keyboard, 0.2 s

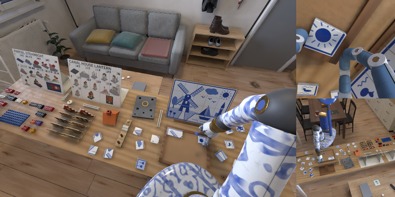R 357 748 273, 4 99 15, 24 -15 96, 39, tips 0 -70 146, 5 2 145, -7 2 147. Base. Head 45 54. Camera 789, 0 81 59, 100 0 0

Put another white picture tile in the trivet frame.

> a13 r12 s4 q2 x15
